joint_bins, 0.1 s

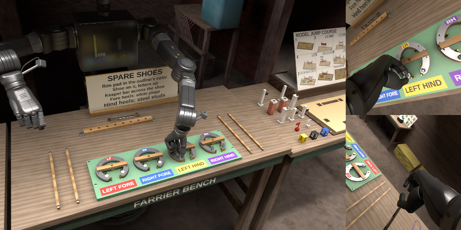R joints 90 66 -72 92 87 -71 6, 524 -358 301, 0 1 -100, 94 35 0, 10, tips 17 29 106, 17 65 108, 7 43 74, -10 40 66, -22 39 59. L joints 75 12 -79 39 83 -95 -142, 578 164 56, 37 8 -92, 91 19 38, 5, tips 15 -36 124, 24 -57 125, 6 -56 125, -10 -43 56, -22 -42 51. Torso joints 379. Base. Camera 1366 -294 920, -72 37 -59, 41 91 7

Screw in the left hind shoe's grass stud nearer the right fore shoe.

128 128 128 128 128 128 128 26 128 128 128 128 128 128 128 128 128 128 128 128 128 128 128 128 128 127 128 126 127 117 0 128 128 128 128 128 128 128 128 128 128 128 128 128 128 128 128 128 128 128
